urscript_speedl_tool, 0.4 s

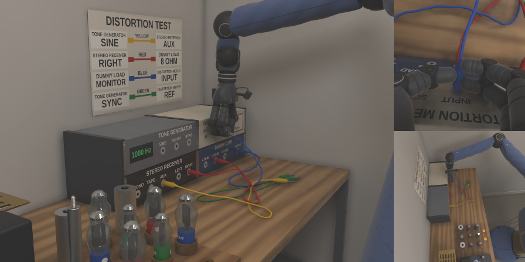R 92 276 1339, -3 100 2, -50 0 -87, 5, tips 0 -16 158, 15 11 160, -15 12 160. Base. Camera 403, 0 19 98, 100 0 0

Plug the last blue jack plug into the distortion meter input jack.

speedl(in_tool([-0.014, -0.003, 0.007, 0.00, 0.00, 0.00]), a=5)
rq_move(255)
set_thumb([0.000, 0.004, -0.002])
set_index([0.000, 0.000, 0.000])
set_middle([0.000, 0.000, 0.000])
set_base([0.000, 0.000, -0.003])
